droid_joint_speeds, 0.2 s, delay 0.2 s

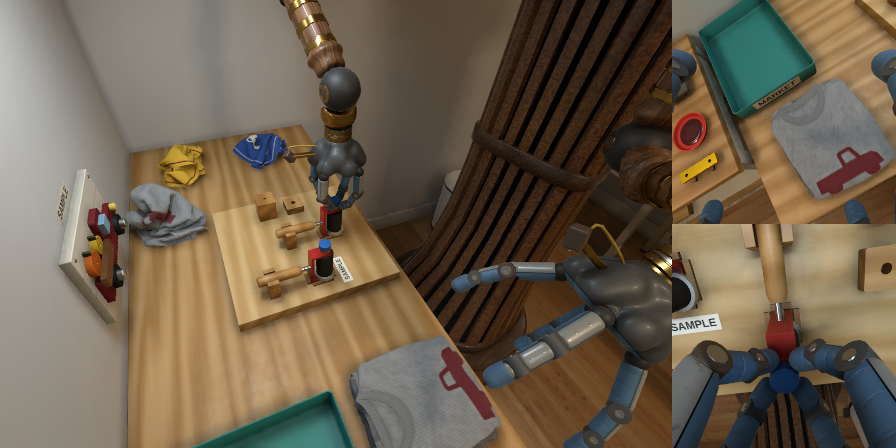R joints 37 82 -138 109 60 -50 -115, 502 -185 141, 0 0 -100, -92 -39 0, 23, tips 0 -20 178, 21 -1 178, 1 22 178, -21 0 179. L joints 26 -7 0 121 32 -84 65, 603 325 276, 62 -29 -73, -16 -96 24, 195, tips 0 110 179, 110 0 179, 0 -110 179, -110 0 179. Torso joints 607. Base. Camera 923 337 699, -46 -56 -69, -79 61 3

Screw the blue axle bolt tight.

[0.33, -0.37, 0.30, -0.01, -0.18, -0.46, 1.67, 0.96, 0.000, 0.000, 0.000, 0.005, 0.000, 0.004, 0.000, 0.000, 0.000, 0.000, 0.000, 0.000, 0.00, 0.00, 0.00, 0.00, 0.00, 0.00, 0.00, 0.00, 0.000, 0.000, 0.000, 0.000, 0.000, 0.000, 0.000, 0.000, 0.000, 0.000, 0.000, 0.000, 0.000, 0.000, 0.000, 0.00]
